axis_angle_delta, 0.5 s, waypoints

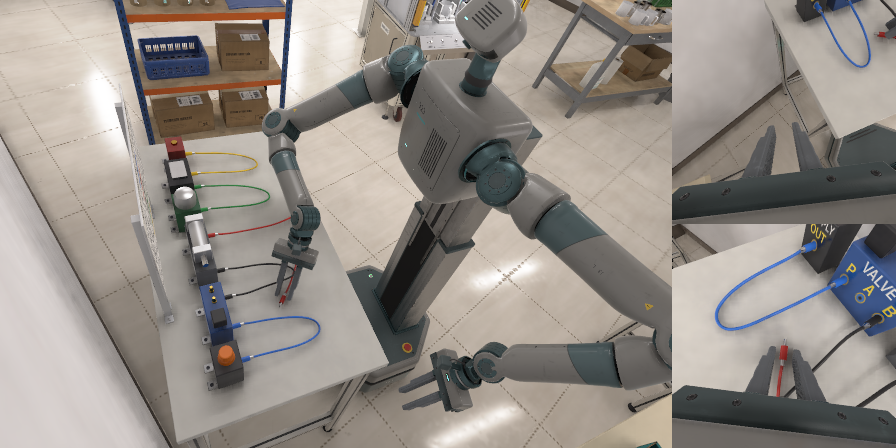R 514 82 29, 31 39 -87, 78 -63 0, 30. L 334 505 130, 47 -13 -87, -25 -97 0, 30. Base. Camera 771 657 1153, -35 -54 -76, -91 37 16

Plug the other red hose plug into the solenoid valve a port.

right position: 0.1 0.2 -1.6; rotation: 0.23 -0.49 0.84 0.2; gripper: 0.6
left position: 0.0 0.0 0.0
base: 0.0 0.0 0.0
